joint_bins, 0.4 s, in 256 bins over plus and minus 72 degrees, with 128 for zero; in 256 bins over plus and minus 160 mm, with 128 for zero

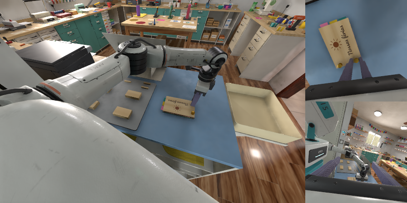R joints 56 52 -6 89 -41 90 -48, 425 -227 451, 2 100 -7, 99 0 16, 128. L joints 87 8 -94 57 -90 85 147, 572 54 35, 0 0 -100, 99 14 0, 25. Torso joints 372. Base. Head 34 50. Camera 134 43 477, 54 36 -76, 55 -83 0

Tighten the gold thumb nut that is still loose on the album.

128 128 128 128 128 128 128 255 128 128 128 128 128 128 108 20 128 128 128 128 128 128
